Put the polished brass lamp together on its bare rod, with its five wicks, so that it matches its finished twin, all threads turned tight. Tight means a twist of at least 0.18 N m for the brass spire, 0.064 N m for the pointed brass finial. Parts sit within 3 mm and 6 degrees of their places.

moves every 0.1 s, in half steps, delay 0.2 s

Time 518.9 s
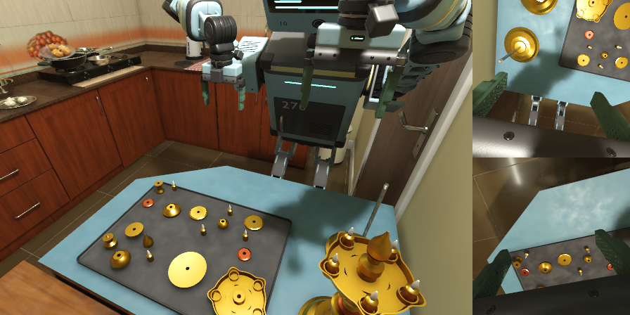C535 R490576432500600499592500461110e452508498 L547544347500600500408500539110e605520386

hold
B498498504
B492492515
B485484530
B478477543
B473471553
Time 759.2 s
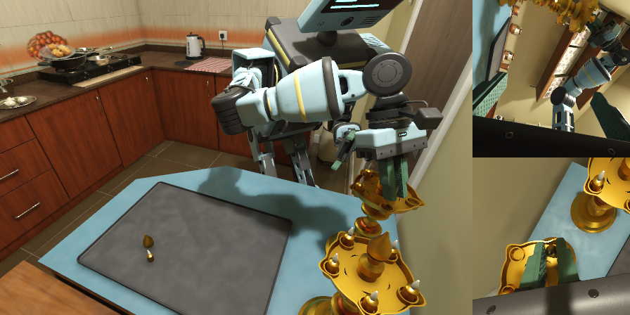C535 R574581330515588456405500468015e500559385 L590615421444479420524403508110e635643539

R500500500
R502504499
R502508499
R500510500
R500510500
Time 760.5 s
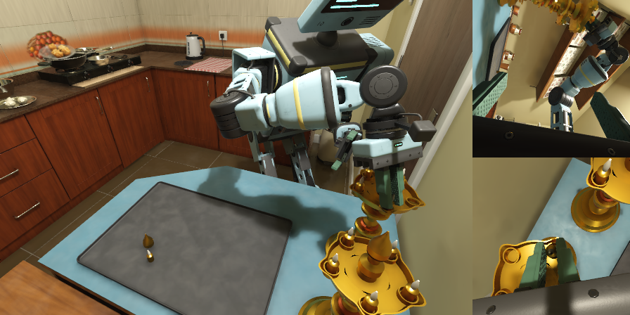C535 R574585330515588455405500468015e499562386 L590615421444479420524403508110e635643539

R500500500500500500500
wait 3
R500500500500500500513
R500502500
R500504500
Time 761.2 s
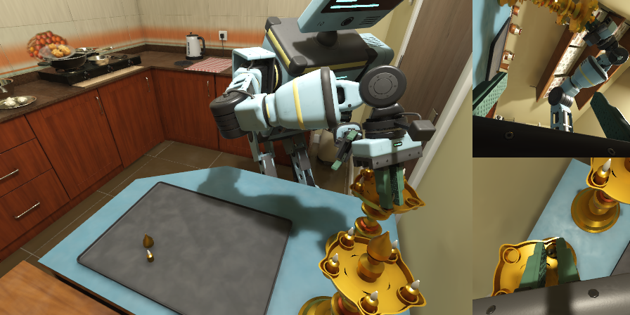C535 R574585330515588455405500468023e499562386 L590615421444479420524403508110e635643539

R500504500502500499500
hold
hold
R502498499
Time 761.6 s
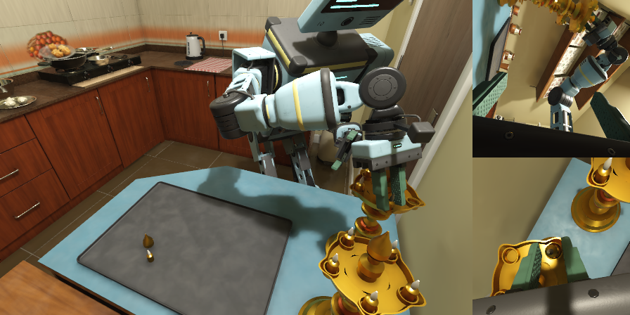C535 R574586330515588456405501468028e499562386 L590615421444479420524403508110e635643539

R500484500
R500464500
R498440501
R494424502
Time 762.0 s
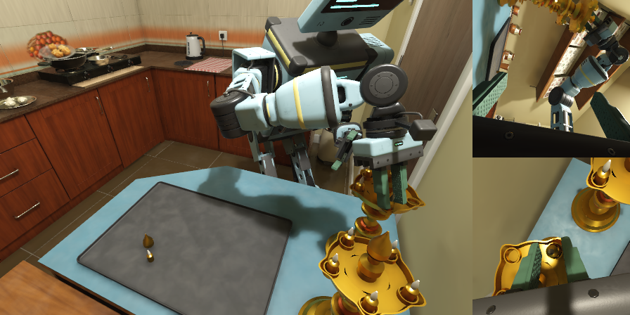C535 R574582330515588456405501468028e500560385 L590615421444479420524403508110e635643539

R468442504
R433476505
R406514506
R401538507
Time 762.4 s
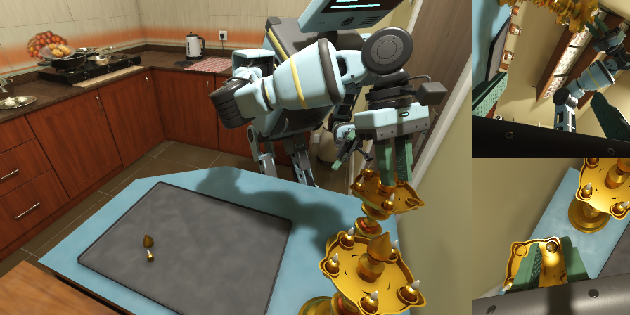C535 R570571330515588456405500468028e500555386 L590615421444479420524403508110e635643539

R401548509
R402550511
R402550511
R401550509
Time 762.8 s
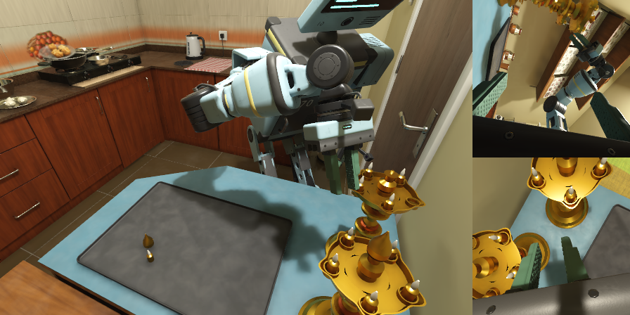C535 R546580332516588456405501468028e476562394 L590615421444479420524403508110e635643539

R401548509
R401550509
R403550509
R401550507
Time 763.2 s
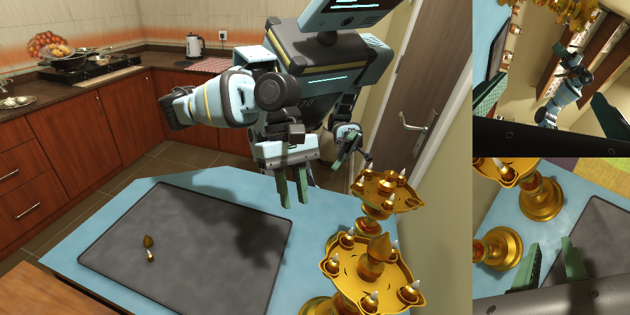C535 R527589334516588456405501468028e463565403 L590615421444479420524403508110e635643539

R401548509
R401548509498502501500
R403548509
R403548509
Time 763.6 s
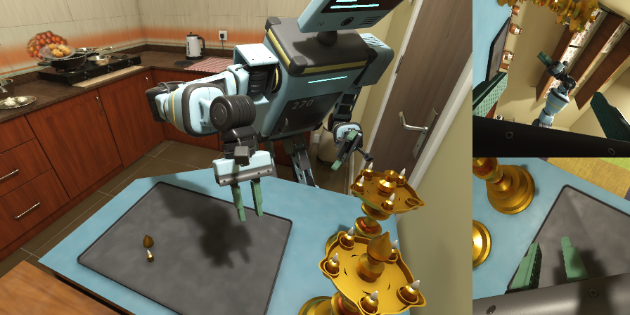C535 R503602336515588456405501469028e447565420 L590615421444479420524403508110e635643539

R403548509
R401548507
R401548507
R403548509
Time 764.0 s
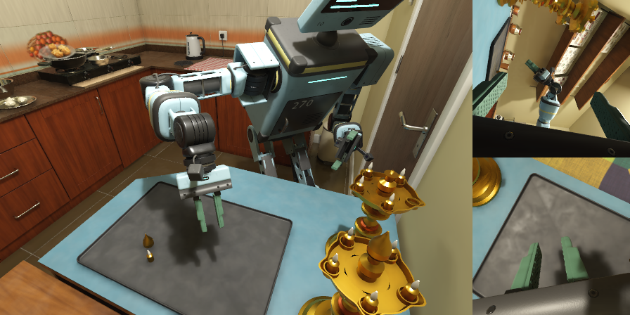C535 R484611338515588455405500469028e441563430 L590615421444479420524403508110e635643539

R403548509e487496528
R403546507
R407544508
R413542508
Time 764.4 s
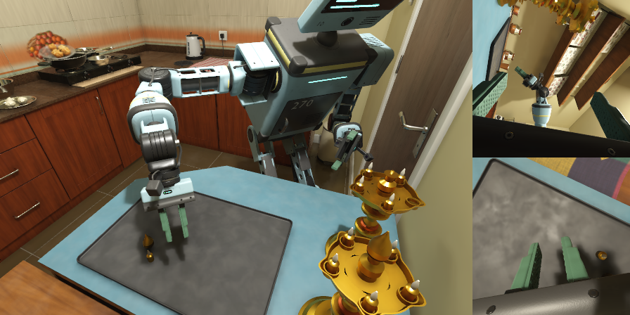C535 R463621339515588456405500469028e438560438 L590615421444479420524403508110e635643539

R429532506
R448522505
R472512503
R490504501
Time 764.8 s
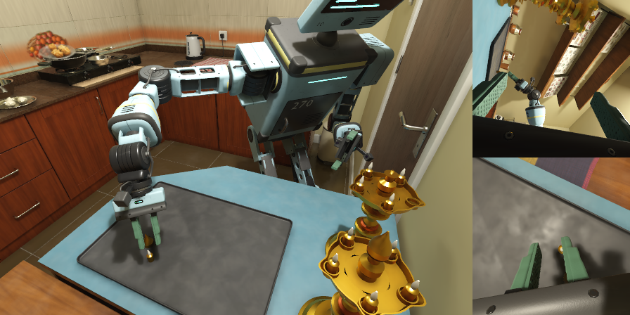C535 R446629341515588456405500468028e437560440 L590615421444479420524403508110e635643539

hold
hold
R501512498
R503526497
R503538497
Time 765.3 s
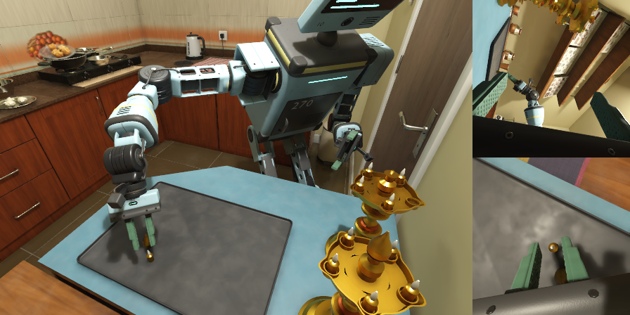C535 R444630341515588456405500469028e437560440 L590615421444479420524403508110e635643539

R501544498
R501538498
R500528500
R500512500
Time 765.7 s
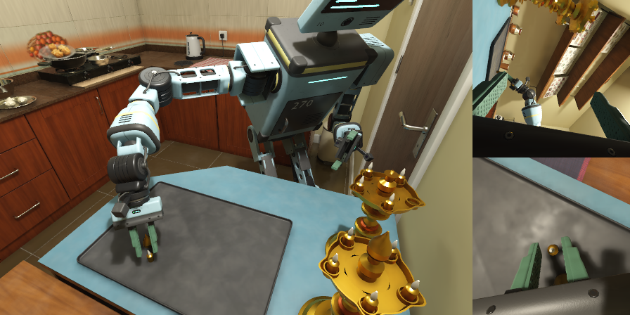C535 R444638340515588456405500468028e438561437 L590615421444479420524403508110e635643539

R500504500
hold
hold
R500500500500500500473
hold
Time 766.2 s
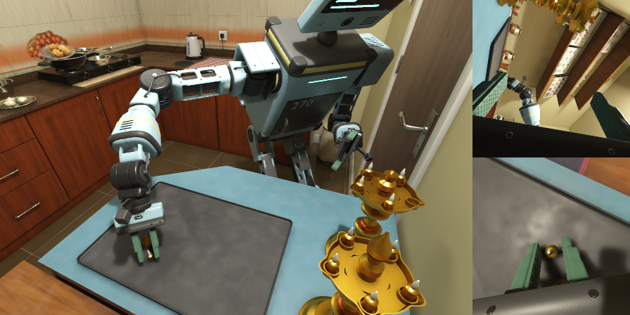C535 R444641340515588456405500468028e438562436 L590615421444479420524403508110e635643539

R502500501
hold
hold
hold
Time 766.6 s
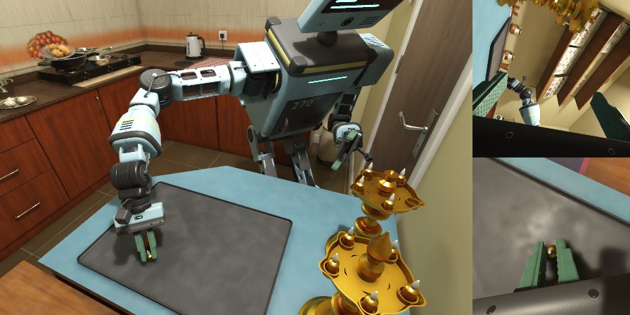C535 R444641340515588456405500468015e438562436 L590615421444479420524403508110e635643539

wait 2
R498496501
R498482501
R500462500
R502436499
R504418501
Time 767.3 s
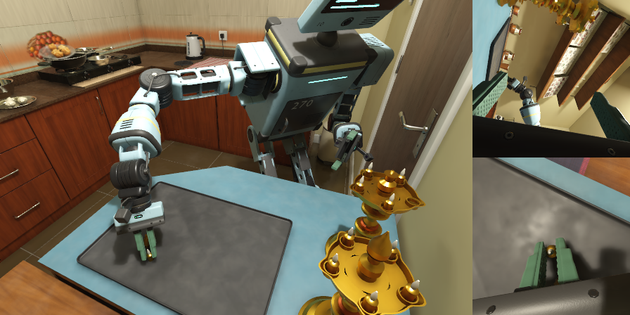C535 R444640341515588456405500468014e438562437 L590615421444479420524403508110e635643539

R523412500
R545420499e495496514
R571436496
R587452494
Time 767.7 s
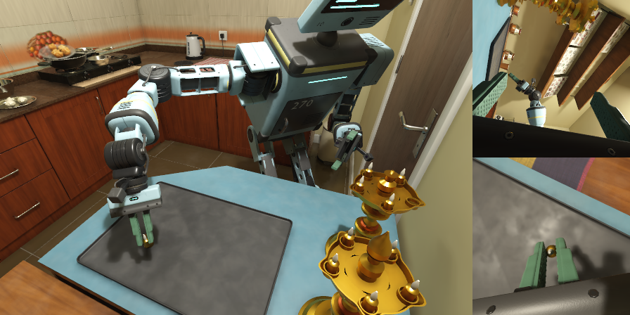C535 R446624341515588456405500469014e437558441 L590615421444479420524403508110e635643539

R598460495
R598460495
R598460495
R598462495
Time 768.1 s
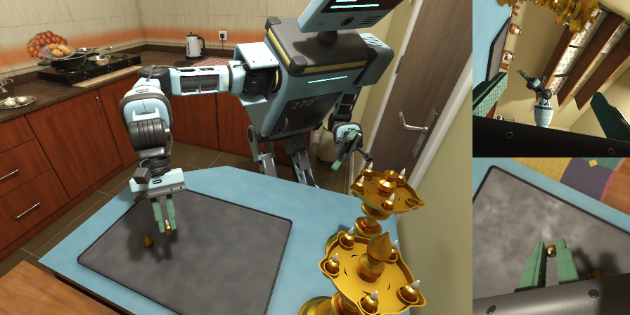C535 R464612340515588455405500469014e437559439 L590615421444479420524403508110e635643539

R598462495
R598462495
R598462495
R598460495
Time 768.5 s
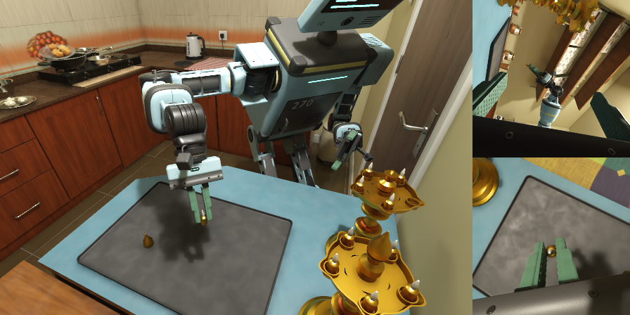C535 R485604339515588455405500469014e440561432 L590615421444479420524403508110e635643539

R595460494e541510436
R595462494e549504433
R598462495500498500500e553502434
R598462495
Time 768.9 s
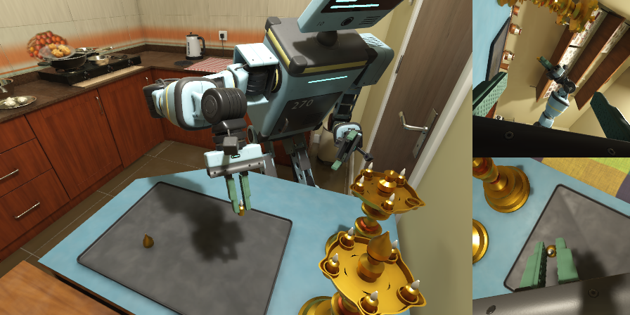C535 R506595338515588455405500469014e448565419 L590615421444479420524403508110e635643539

R598460495
R596460496
R598462495
R597462493
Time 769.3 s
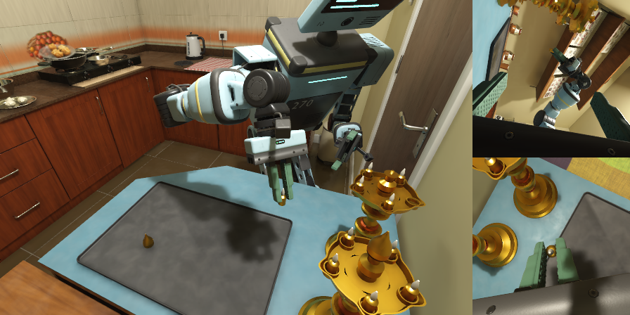C535 R530585337515588455405500468014e464565401 L590615421444479420524403508110e635643539

R597460493
R598460495500500500500
R596464496
R595468494e586470471
